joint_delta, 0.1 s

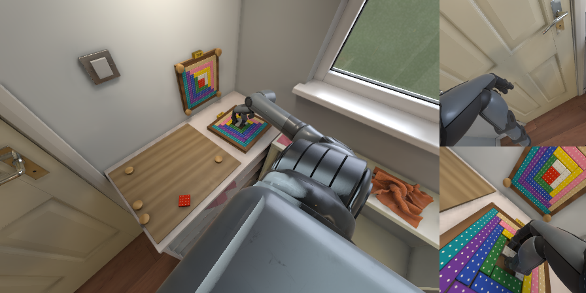R joints -15 53 17 86 68 -52 -21, 440 -630 32, 1 0 -100, 100 -3 1, 17, tips 17 30 123, 25 64 125, 6 65 124, -14 42 56. L joints 1 45 24 119 49 -90 5, 495 471 236, 0 0 -100, -100 0 0, 96, tips 17 13 122, 29 -106 123, 6 -107 125, -18 -107 121. Torso joints 690. Base. Head -50 51. Camera 99 -59 639, 40 -49 -78, -77 -64 0

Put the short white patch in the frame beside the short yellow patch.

R501499498498499502499485t501504500i500496499m500497499r500500500 B500500500 E501500
